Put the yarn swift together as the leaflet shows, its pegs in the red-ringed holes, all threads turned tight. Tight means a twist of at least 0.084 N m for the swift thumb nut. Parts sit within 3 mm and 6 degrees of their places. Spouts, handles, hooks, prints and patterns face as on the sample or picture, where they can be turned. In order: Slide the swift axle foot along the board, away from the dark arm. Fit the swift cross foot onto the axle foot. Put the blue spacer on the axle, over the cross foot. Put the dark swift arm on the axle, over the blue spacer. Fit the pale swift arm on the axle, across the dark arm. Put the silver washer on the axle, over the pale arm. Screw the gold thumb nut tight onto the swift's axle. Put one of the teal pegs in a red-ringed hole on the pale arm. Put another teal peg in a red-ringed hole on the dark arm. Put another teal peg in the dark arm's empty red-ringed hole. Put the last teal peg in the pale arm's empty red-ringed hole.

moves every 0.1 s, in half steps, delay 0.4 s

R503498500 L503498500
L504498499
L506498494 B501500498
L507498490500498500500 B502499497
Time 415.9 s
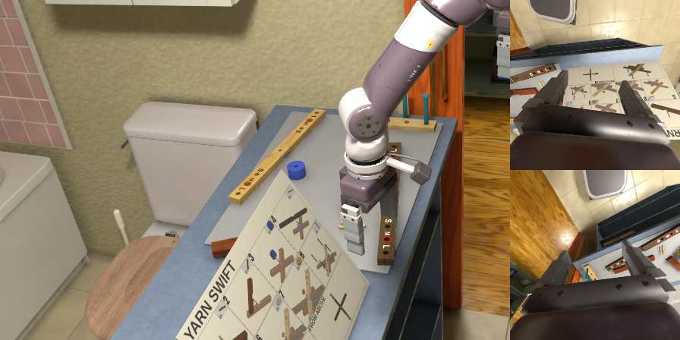C534 R613693597501600500436501423094e653585574 L520699482500600500437500422094e570594488

R501500501 L507498487 B503499495
L510498484500498500500 B504499494
L512498479500496500500 B505498492
L512498473500496500500 B505497491
L515498470499496501500 B506498490
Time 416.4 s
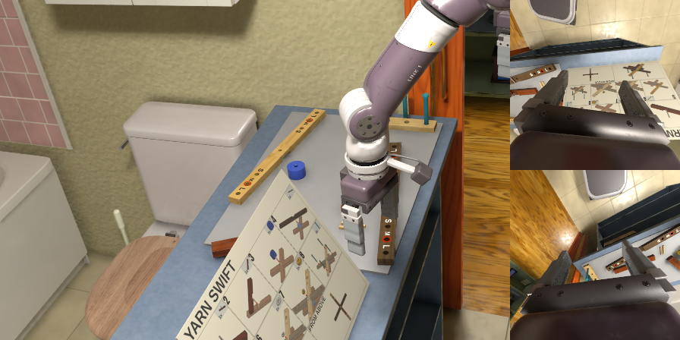C534 R613693597501600501436501423094e653585574 L520699481500600500437500422094e570594488

L516498466499496501500 B507498488
L518498461500494500500 B508497486
L519498457499494499500 B509496485
L522498454499494499500 B510496485
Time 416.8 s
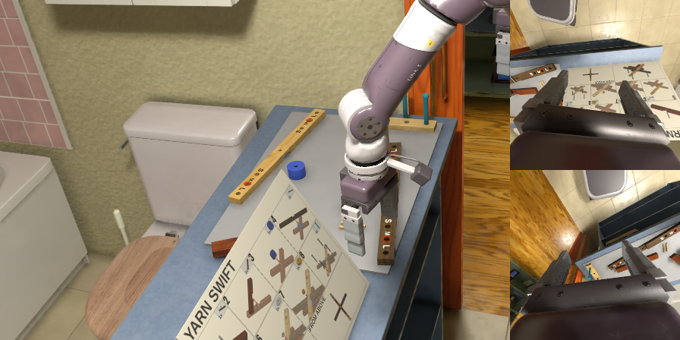C534 R614693600501600500434501425094e653585576 L520699481500600500437500422094e570593490

L523498453500492500500 B510496484
L524498449499492501500 B511496482
L526498444497492500500 B511496481
L527498443499492499500 B512495480
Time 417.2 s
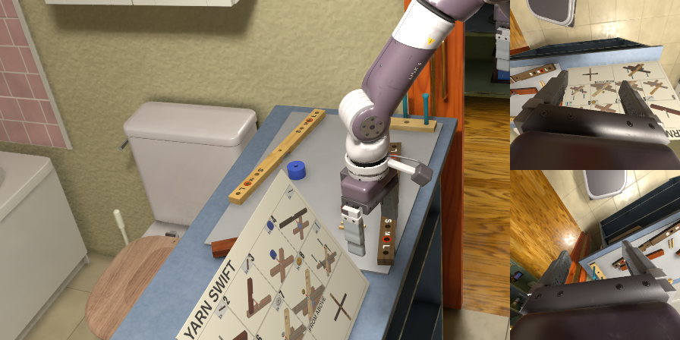C534 R615693605501600500431501427094e654585579 L520699481500600500437500422094e569593493

L527498440500492500500 B513495479
L529498439500492500500 B513495478
L530498437499492499500 B513495478
L531498433497490500500 B514495477
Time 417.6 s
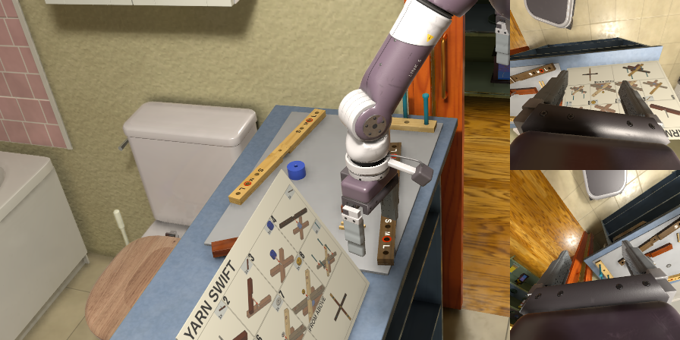C534 R617693611501600500427501431094e655585583 L520699481500600500438500422094e567592497

L531498433497490500500 B514494477
L530500432499490499500 B514494476
L533498431499490499500 B514494476
L533498429499490501500 B515495476
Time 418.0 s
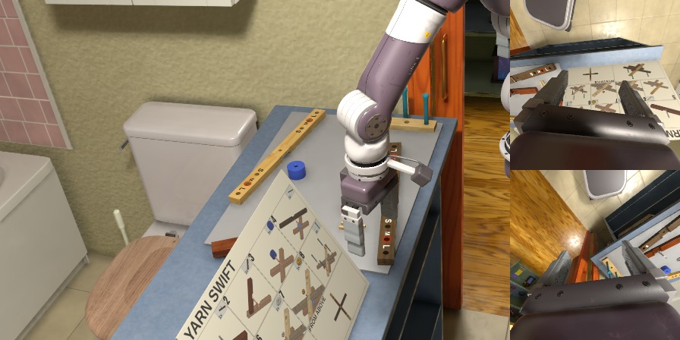C534 R621693618501600500423501436094e656585588 L520699481500600501437501422094e565592501

L533498429499490501500 B515495476
L533498429499490499500 B515494476
L531498430499490499500 B514494476
L533498431497490500500 B514494476
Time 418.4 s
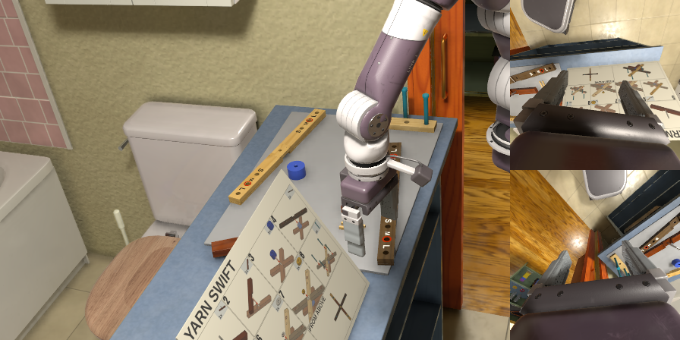C534 R625693626501600500419501442094e658585594 L520699481500600500438500422094e563593507

L533498431497492500500 B514494476
L531498430499492499500 B514494476
L528498433499490499500 B514495477
L528498436499490499500 B514495478
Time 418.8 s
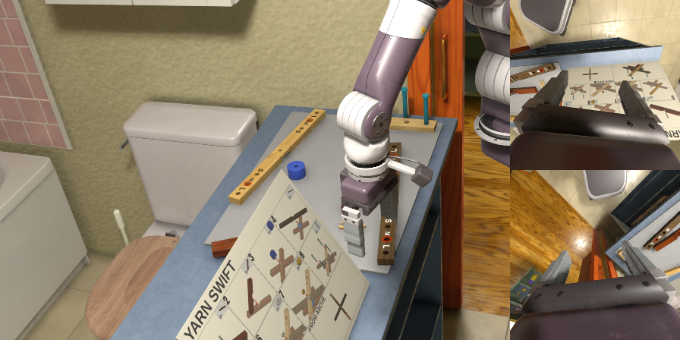C534 R629693634501600500415501448094e660585599 L520699481500600501438500422094e560594512

L529498439499492499500 B513495478
L527498440497492500500 B512495479
L527498443499492501500 B512495480
L526498444500492500500 B512496481
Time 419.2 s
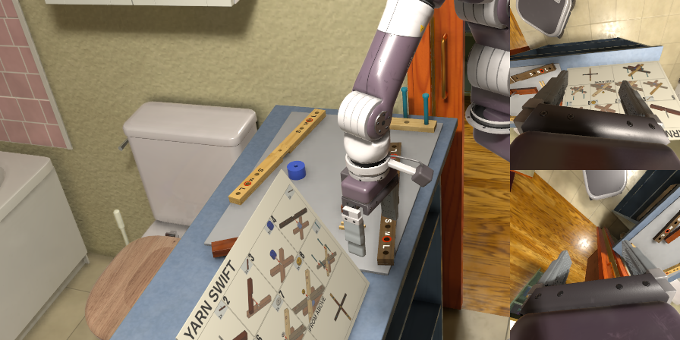C534 R635693641501600500411501454094e663585604 L520698481500600500438500422094e558596517

L523498447499492499500 B511496482
L522498451497494500500 B510496483
L522498454499494501500 B510496484
L520498459500494500500 B509497485
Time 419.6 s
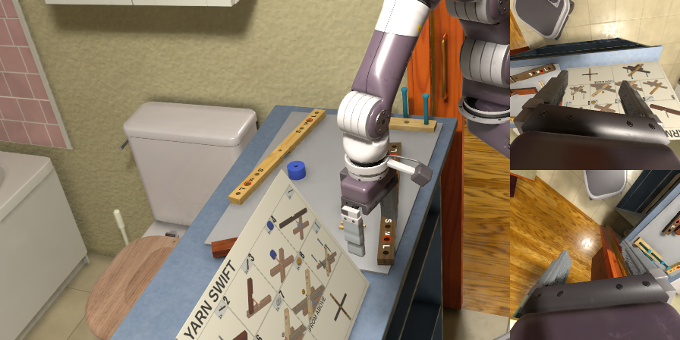C534 R640693647501600500408501460094e665585608 L520699481500600500437500422094e557598521

L519498463499494499500 B508497487
L516498466497494500500 B507497488
L515500470 B506497489
L512498476500496500500 B506498490
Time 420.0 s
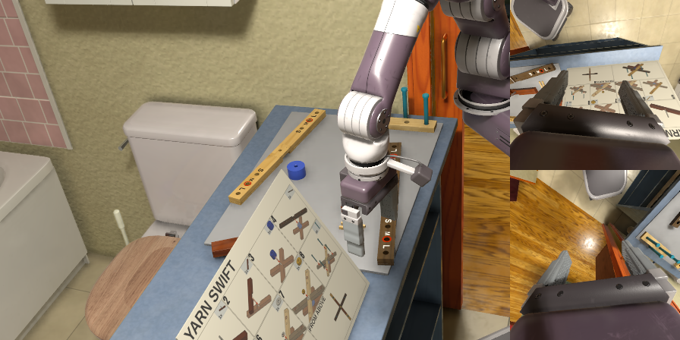C534 R644693652501600500406501465094e667585612 L520699481500600500437500422094e556601525

L511498480 B505498492
L508498483500498500500 B504499494
L507498487 B503499495
L505498491499498501500 B502499497
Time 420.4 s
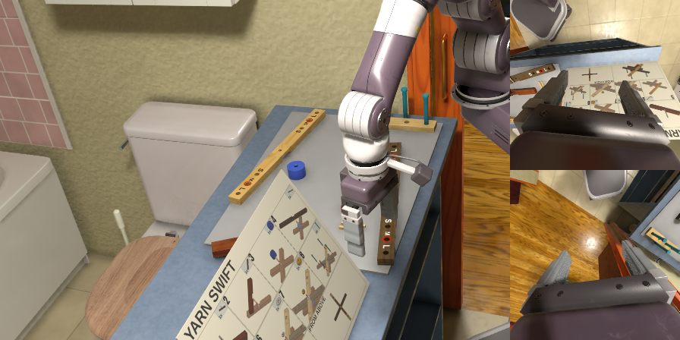C534 R647693655501600500405501469094e669585614 L520699481500600500437500422094e556603527

L504498496 B501499498
hold
hold
hold
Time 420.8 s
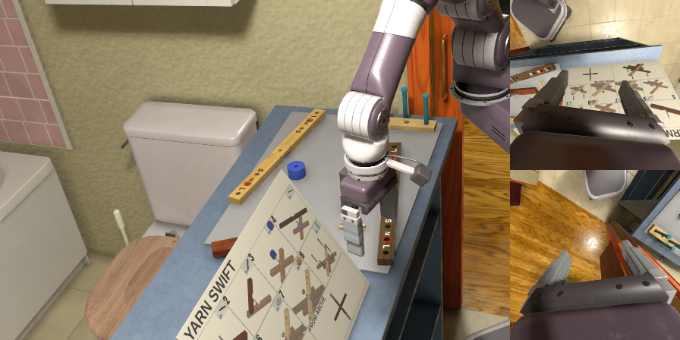C534 R649693656501600500404501471094e670585615 L520699481500600500437500422094e555604528

L503502514500504500500
L503506531500508500496
L507514556500514500500
L509520580500520500497
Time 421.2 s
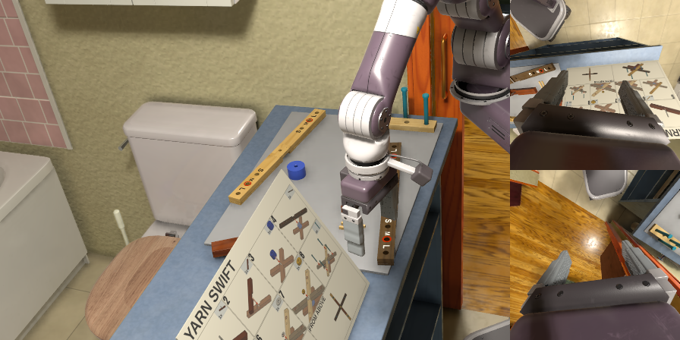C534 R650693657501600500404501471094e670585615 L520699481499600500437500422094e555604529

L510524596500524500500
L510526602500528500496
L509528603500528500500
L509528606500528500497
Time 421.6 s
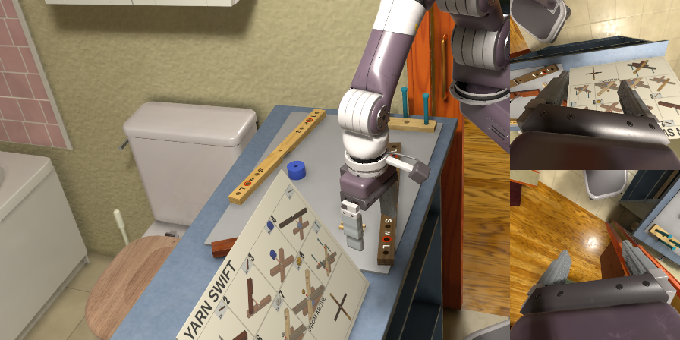C534 R650693656501600500404501471094e670585615 L521701488500600500433500426090e556602532

L511528604501528499500
L511528604501528499496
L511528604503528500500
L511530604503528500497
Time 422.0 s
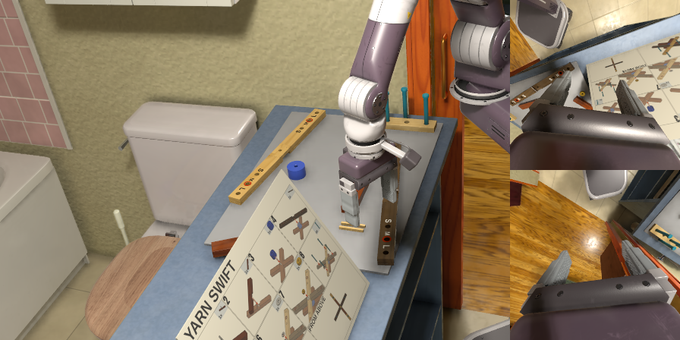C534 R650693657501600500404501471094e670585615 L522707509499600499420499441083e556598542

L511530604501528501500
L511528604501528501496
L509528603503528500500
L509528603503528500497
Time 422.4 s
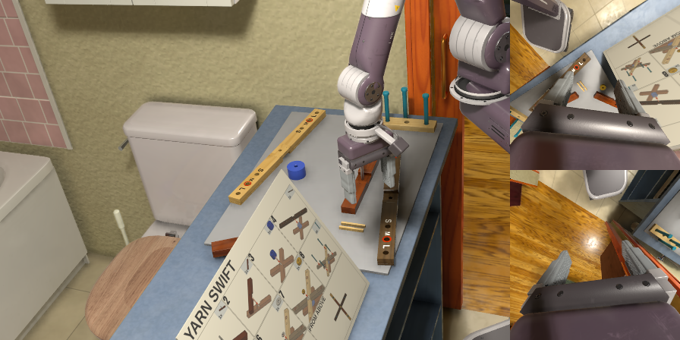C534 R650693657501600500404501471094e670585615 L524713532500600499409500459076e555596551

L511530604503528500500
L511530604503528500496
L509528606501528499500
L508528605501528501496
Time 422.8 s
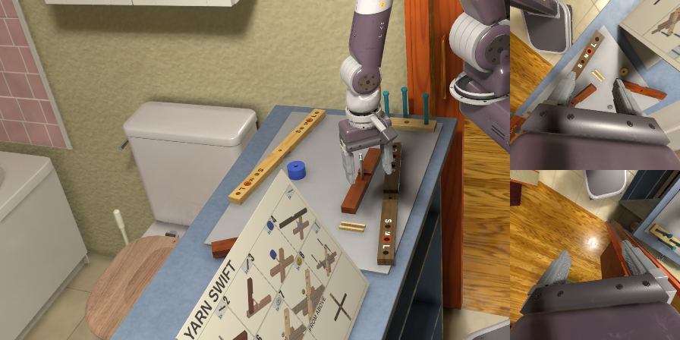C534 R650693657501600500404501471094e670585615 L526720554500600499402500479069e550598562

L509530606501528501500
L511528604503528500497
L511530604503528500500
L509532603503528500497
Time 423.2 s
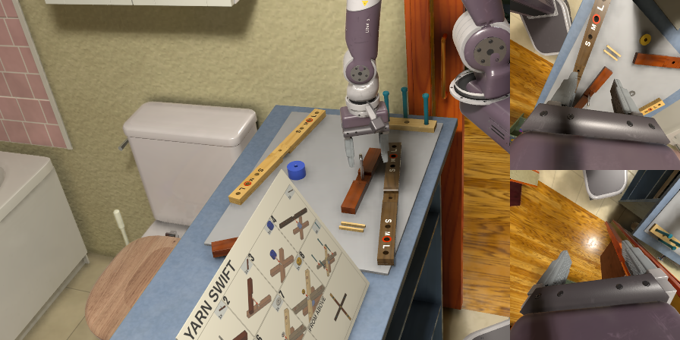C534 R650693657501600500404501471094e670585615 L528727576500600499400500500062e545602576

L509538592501528499500
L509548578501526499500
L505558558501516501500
L502564538501506501500
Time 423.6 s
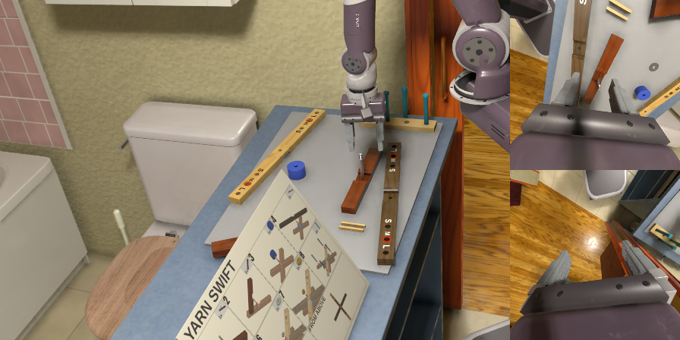C534 R650693657501600500404501471094e670585615 L529734599500600499402500522055e543608593

L503562520
L502556507
L501540501
L501524499
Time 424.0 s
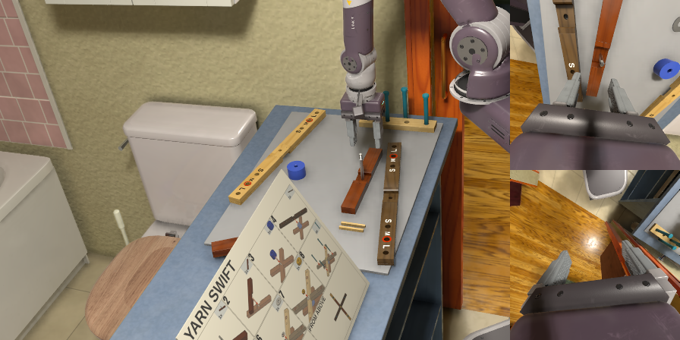C534 R650693657501600500404501471094e671585615 L531744616500600499408501538052e542618608

L501510499501500501500
hold
hold
hold
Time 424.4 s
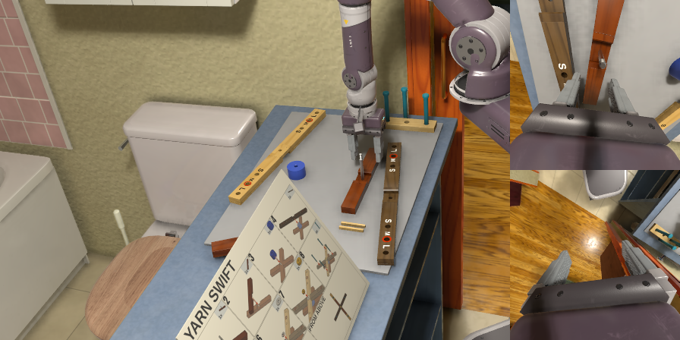C534 R650693657501600500404501471094e671585615 L531756619501600499408501539052e539630613

hold
hold
L503496497
hold
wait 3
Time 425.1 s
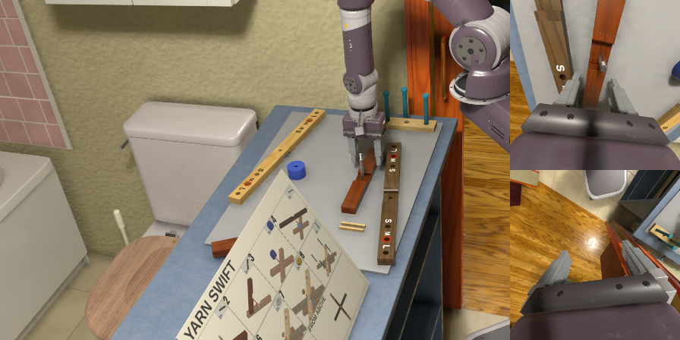C534 R650693657501600500404501471094e670585615 L531758619500600500408500539052e539631613

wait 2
L500506500
L500516500
L501524499
L501528499
L500522500501502501500
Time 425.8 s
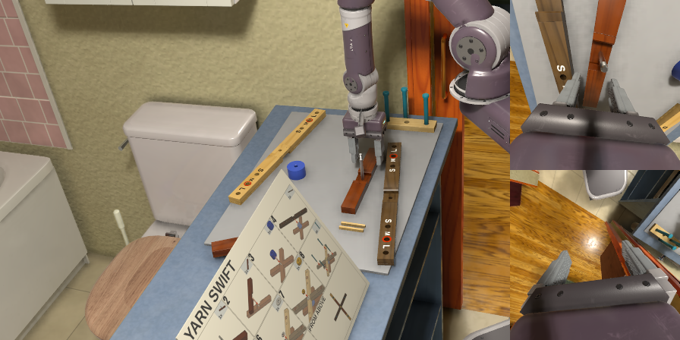C534 R650693657501600500404501471094e670585615 L531758618500600500408500539052e539631613

L501512499
L501504499
hold
hold
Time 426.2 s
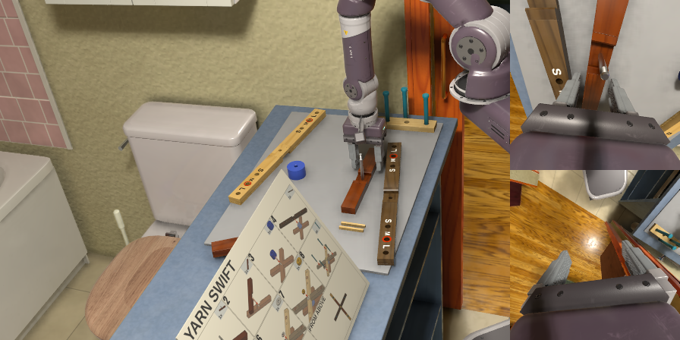C534 R650693657501600500404501471094e670585615 L530763619500600500408500539052e538636613

L501498499500500500487
hold
hold
hold
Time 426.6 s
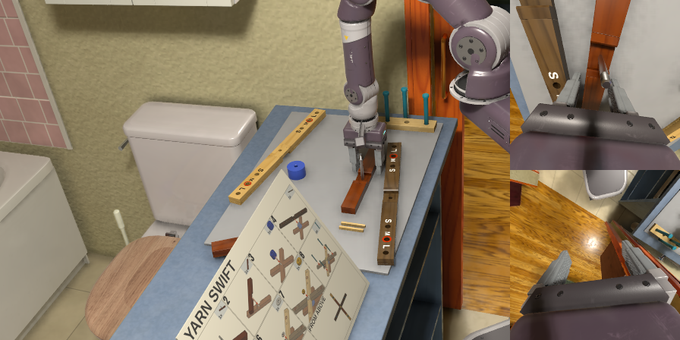C534 R650693657501600500404501471094e670585615 L530765619500600500408500539052e538638613

L501498499500500500461
hold
hold
hold
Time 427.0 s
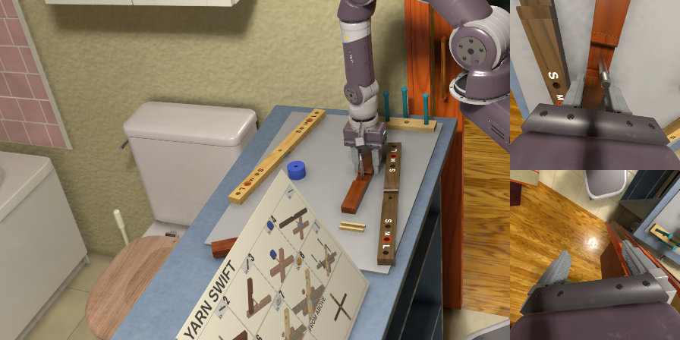C534 R650693657501600500404501471094e670585615 L530765619500600500408500539039e538638613

L501488499
L500480503500498500500
L493482516500492500500
L485488533500484500500
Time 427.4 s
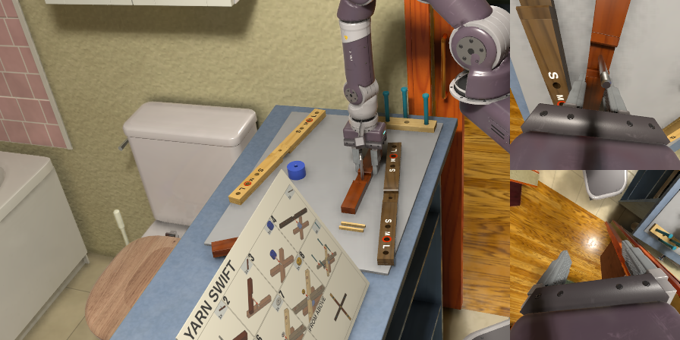C534 R650693657501600500404501471094e670585615 L530765619500600500408500539034e538638613

L476494551500476500500
L472496564500470500500
L467496571501468501500
L467496571501466501500
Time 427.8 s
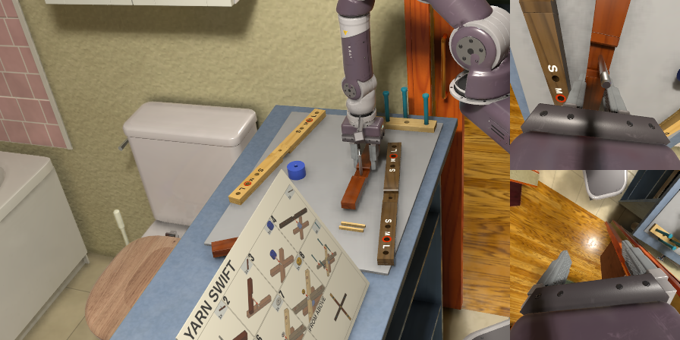C534 R650693657501600500404501471094e670585615 L529762621500600500406500535034e538636614

L467498571501466501500
L466498570501468501500
L467496566501470501500
L471496559500472500500
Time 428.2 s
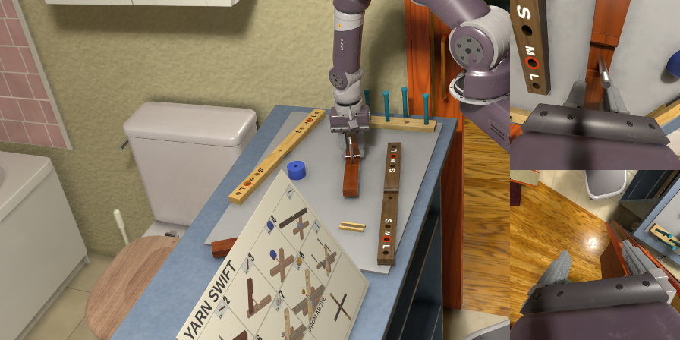C534 R650693657501600500404501471094e670585615 L522762636500600500401500513034e539638620

L480502544500480500500
L486506529501486501500
L495510514
L500510503
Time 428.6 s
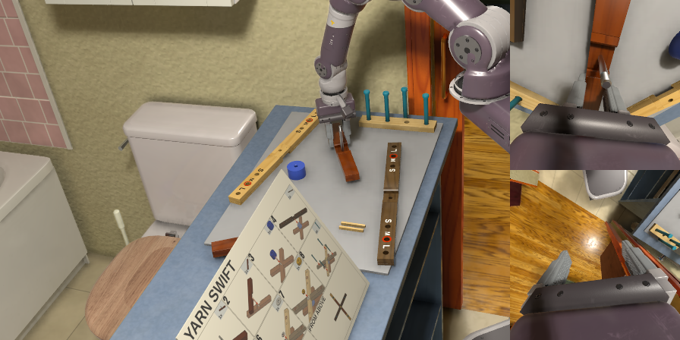C534 R650693657501600500404501471094e671585615 L515762651500600500401500488034e539643625

L503506497500500500500
hold
hold
L501498499500500500515
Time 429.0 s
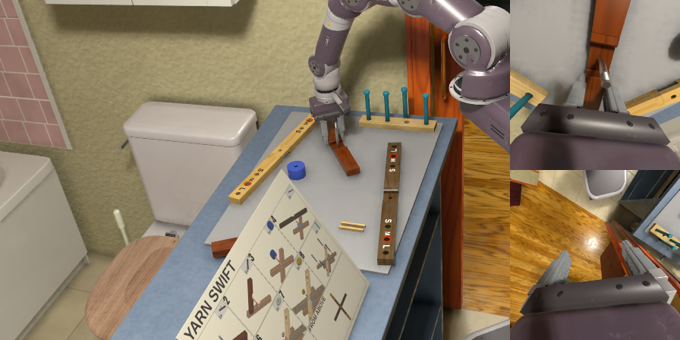C534 R650693657501600500404501471094e671585615 L512764656500600500402500479034e538648628

hold
hold
hold
L501494499
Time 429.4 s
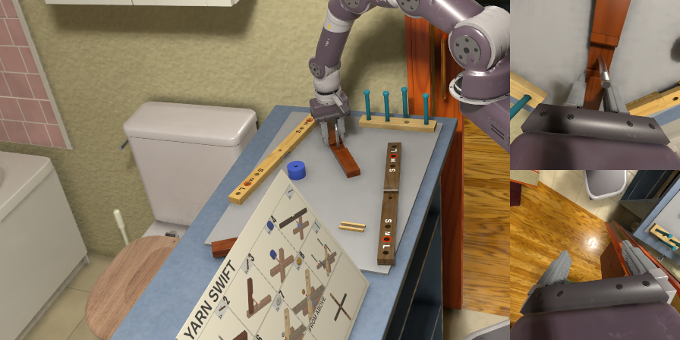C534 R650693657501600500404501471094e671585615 L512765656500600500402500479037e538649628

L501484499
L501470499
L497448497
L487434493500498500500
L466442487500488500500
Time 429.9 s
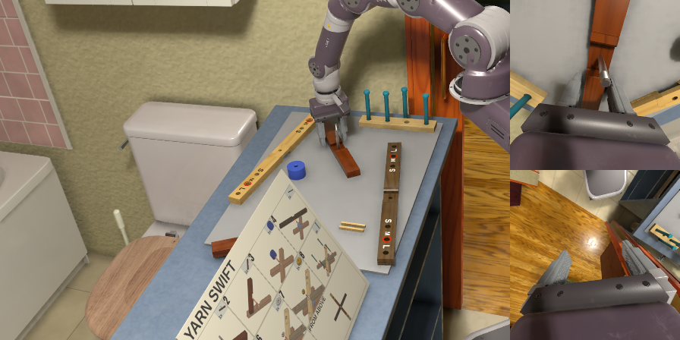C534 R650693657501600500404501471094e671585615 L512764656500600500402500479049e538649628

L443458478500476500500
L419476472501468501500
L406492465501466501503
L403500462501464501500
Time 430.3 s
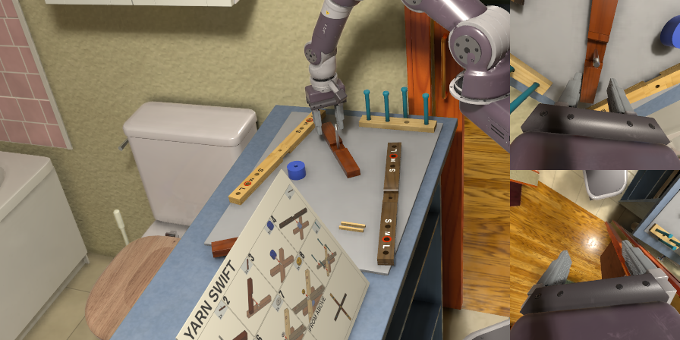C534 R650693657501600500404501471094e671585615 L509753655500600500403500477049e539641626

L407500458500464503500
L417498448501464504500
L429498438501464504500
L442496428501464504500
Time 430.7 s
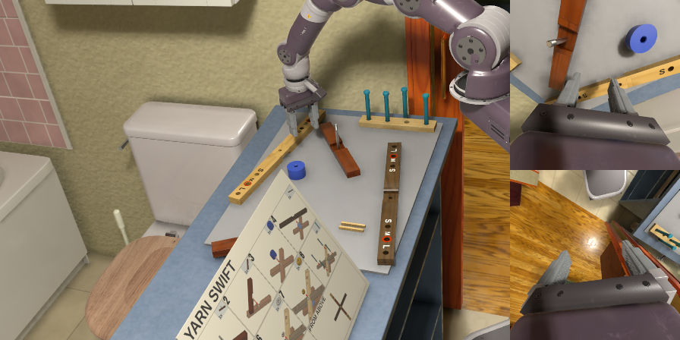C534 R650693657501600500404501471094e671585615 L491749649500600501411500455052e531641619

L452498417501464504500
L461498407500464503500
L471498400500464503500
L478496396500464503500
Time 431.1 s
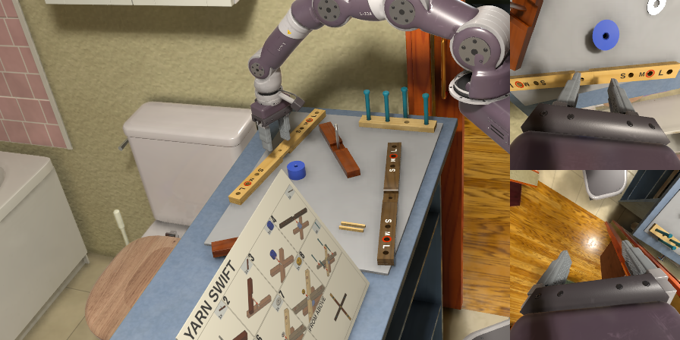C534 R650693657501600500404501471094e671585615 L474749637498600501426499432052e523647611

L481496393501464501500
L480498394501464501500
L480498394500464503500
L478498393500464503500
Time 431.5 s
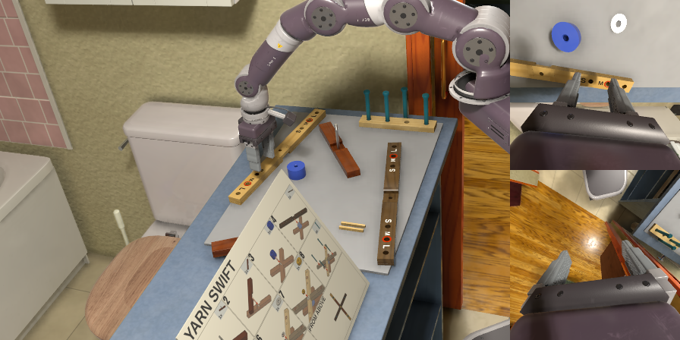C534 R650693657501600500404501471094e671585615 L465750616496600501448499415052e517646600

L480498394500464503500
L480498394500464503500
L480496397500464503500
L483502411500468503500
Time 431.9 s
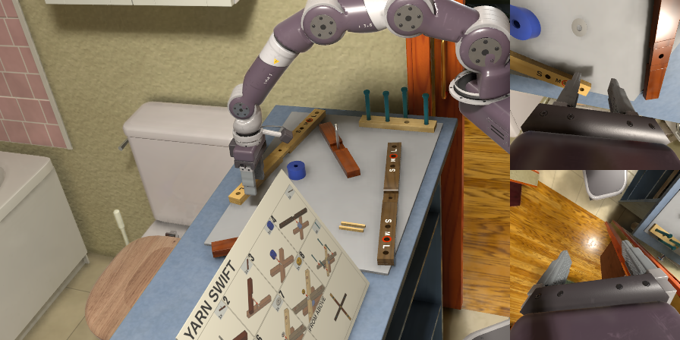C534 R650693657501600500404501471094e671585615 L460749593494600501474500404052e514644586

L487512430499474501500
L491522455499484501500
L495530476
L501528490
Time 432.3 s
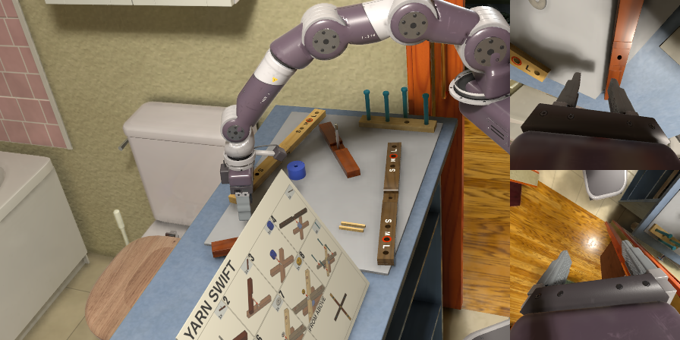C534 R650693657501600500404501471094e671585615 L456749570492600501501501400052e512645573

L503520497
L503508500
hold
hold
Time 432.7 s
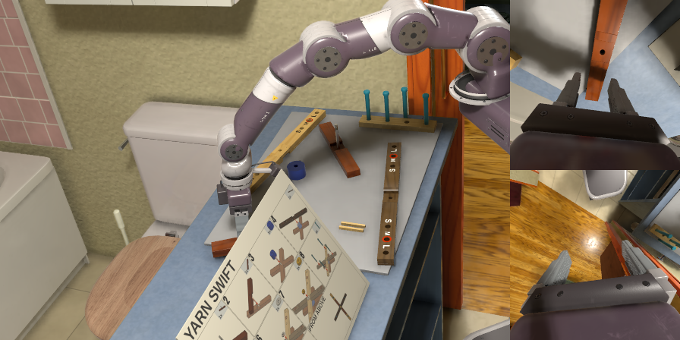C534 R650693657501600500404501471094e671585615 L454755562492600500511500401052e511651566

hold
hold
hold
L501498501
hold
